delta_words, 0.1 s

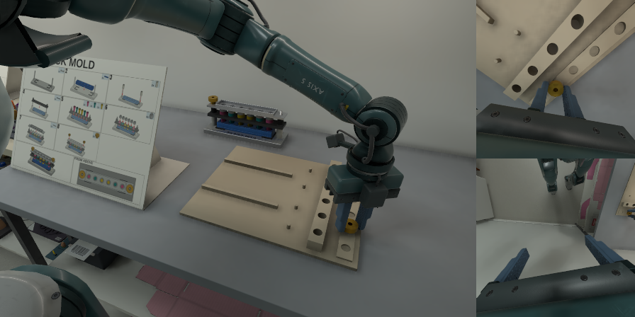R 61 -67 -117, 0 100 0, 8 0 100, 110. L 208 394 390, -1 100 0, 99 1 14, 29. Base. Camera 425, 0 54 84, 100 0 0

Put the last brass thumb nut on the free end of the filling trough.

R right 0 L right 0 tipaway 0 close 11 B500500500
